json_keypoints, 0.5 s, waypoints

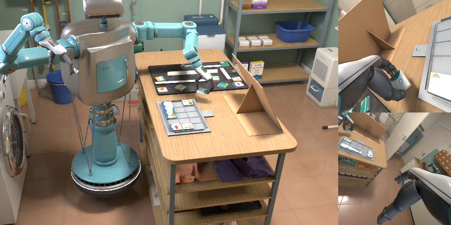R 361 -400 362, 0 0 -100, 92 38 0, 96, tips 15 -12 123, 21 106 124, 4 106 125. L 521 348 71, -5 -2 -100, -92 -38 6, 50, tips 16 -13 124, 24 -78 125, 7 -78 125. Base. Camera 1771 -1066 1050, -63 58 -52, 67 74 2
{"right": {"points": [360.7, -399.8, 482.2, 307.0, -422.3, 362.3, 414.1, -377.7, 362.1], "thumb": [15.0, -12.0, 123.1], "index": [21.2, 105.6, 124.2], "middle": [4.1, 106.3, 125.3]}, "left": {"points": [526.9, 350.1, 190.6, 488.3, 334.2, 72.8, 553.0, 361.0, 68.9], "thumb": [15.6, -13.0, 124.1], "index": [24.0, -78.2, 125.4], "middle": [6.9, -78.1, 124.9]}, "base": [0.0, 0.0, 0.000]}

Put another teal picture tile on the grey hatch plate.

{"right": {"points": [360.7, -400.0, 482.1, 307.0, -422.5, 362.2, 414.1, -377.9, 362.0]}, "left": {"points": [510.8, 256.2, 185.6, 473.2, 261.7, 68.5, 527.7, 254.2, 63.7], "thumb": [16.3, -23.9, 123.1], "index": [23.6, -72.9, 124.9], "middle": [6.7, -72.7, 123.9]}, "base": [0.0, 0.1, 0.000]}
